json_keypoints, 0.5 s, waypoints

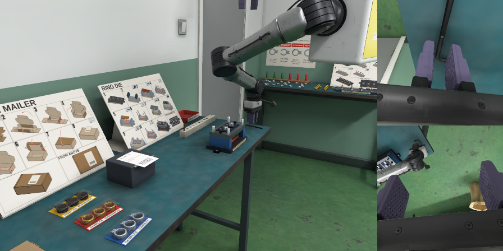R 598 -170 1393, 0 0 -100, 0 -100 0, 94. L 415 -10 837, 0 0 -100, -11 99 0, 19. Base. Camera -418 1217 1271, 69 -65 -31, -68 -73 0
{"right": {"points": [597.7, -169.6, 1513.5, 597.8, -112.7, 1393.4, 597.7, -226.7, 1393.5]}, "left": {"points": [415.9, -9.8, 957.3, 413.2, 9.6, 837.4, 417.4, -28.7, 837.3]}, "base": [0.0, 0.0, 0.000]}

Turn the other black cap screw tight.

{"left": {"points": [415.4, -9.3, 932.6, 412.8, 10.1, 812.7, 416.9, -28.2, 812.6]}, "base": [0.0, 0.1, 0.000]}
